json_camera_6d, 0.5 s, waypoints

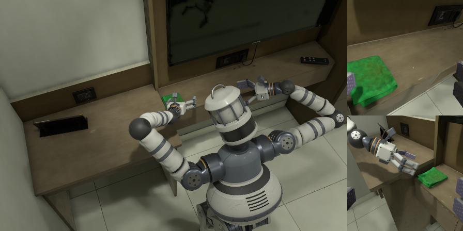R 305 -102 1601, -92 11 37, 18 -72 67, 120. L 48 -82 1752, 28 -39 88, 95 2 -30, 120. Camera 1462, -1 -59 -81
{"right": {"position": [0.305, -0.102, 1.601], "rotation": [-0.339, -0.688, -0.641, 0.179, -0.717, 0.674], "gripper": 0.120}, "left": {"position": [0.048, -0.082, 1.752], "rotation": [-0.096, -0.920, -0.380, 0.955, 0.022, -0.297], "gripper": 0.120}}

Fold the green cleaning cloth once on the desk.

{"right": {"position": [0.305, -0.102, 1.602], "rotation": [-0.339, -0.688, -0.641, 0.179, -0.716, 0.674], "gripper": 0.120}, "left": {"position": [0.038, -0.071, 1.787], "rotation": [-0.109, -0.953, -0.283, 0.986, -0.140, 0.093], "gripper": 0.120}}
